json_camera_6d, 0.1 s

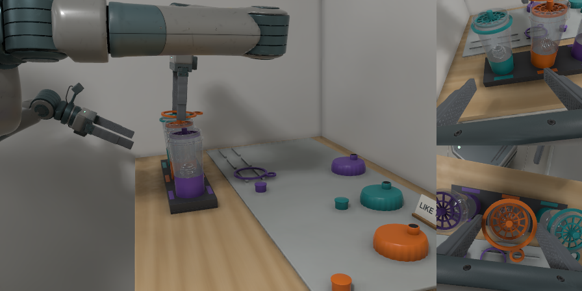R -112 -94 1171, -5 97 23, -21 -24 95, 99. L -275 -21 1275, 88 39 27, 18 25 -95, 128. Base. Camera 427, -7 -96 -26
{"right": {"position": [-0.112, -0.094, 1.171], "rotation": [-0.975, -0.002, -0.220, -0.213, -0.238, 0.948], "gripper": 0.099}, "left": {"position": [-0.275, -0.021, 1.275], "rotation": [0.433, -0.889, -0.148, 0.181, 0.247, -0.952], "gripper": 0.128}, "base": [0.000, 0.000, 0.000]}

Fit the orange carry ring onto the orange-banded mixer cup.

{"right": {"position": [-0.110, -0.080, 1.175], "rotation": [-0.976, -0.003, -0.219, -0.212, -0.239, 0.947], "gripper": 0.095}, "left": {"position": [-0.275, -0.021, 1.275], "rotation": [0.434, -0.889, -0.149, 0.181, 0.248, -0.952], "gripper": 0.128}, "base": [0.000, 0.000, 0.000]}
